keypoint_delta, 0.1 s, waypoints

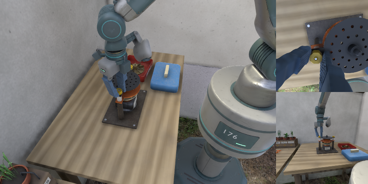R -63 451 487, 3 100 4, 62 -5 78, 24. Base. Camera 620, 0 69 72, 100 0 0

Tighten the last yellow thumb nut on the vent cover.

R502500498513500521495502468 B500500500
